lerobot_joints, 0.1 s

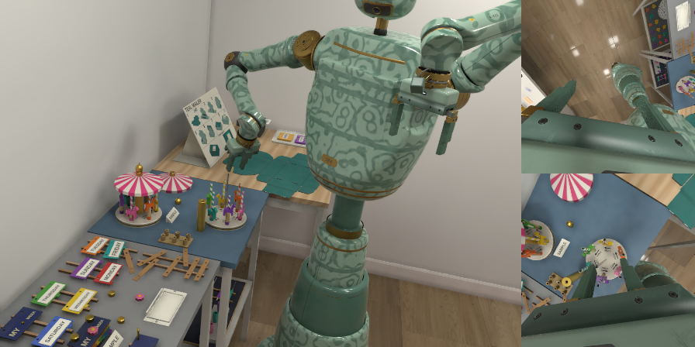R joints 35 70 -85 132 73 -108 23, 203 -360 213, -4 -35 -94, -99 14 0, 43. L joints 5 140 2 123 161 -83 47, 300 350 593, 0 0 -100, 0 -100 0, 110. Torso joints 557. Base. Camera 1250 880 948, -62 -66 -42, -76 65 11
{"right_j1.pos": 35.0, "right_j2.pos": 70.2, "right_j3.pos": -84.6, "right_j4.pos": 131.5, "right_j5.pos": 72.7, "right_j6.pos": -108.4, "right_j7.pos": 23.3, "right_grip.pos": 39, "left_j1.pos": 5.1, "left_j2.pos": 139.8, "left_j3.pos": 1.7, "left_j4.pos": 123.4, "left_j5.pos": 160.8, "left_j6.pos": -83.1, "left_j7.pos": 47.4, "left_grip.pos": 100, "t1.pos": 556.9, "forward.pos": 0.0, "left.pos": 0.0, "turn_left.pos": 0.0}

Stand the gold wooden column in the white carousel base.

{"right_j1.pos": 38.6, "right_j2.pos": 66.9, "right_j3.pos": -81.1, "right_j4.pos": 124.6, "right_j5.pos": 81.0, "right_j6.pos": -108.0, "right_j7.pos": 25.8, "right_grip.pos": 39, "left_j1.pos": 5.2, "left_j2.pos": 139.8, "left_j3.pos": 1.7, "left_j4.pos": 123.4, "left_j5.pos": 160.9, "left_j6.pos": -83.1, "left_j7.pos": 47.4, "left_grip.pos": 100, "t1.pos": 556.9, "forward.pos": 0.1, "left.pos": 0.1, "turn_left.pos": 0.0}
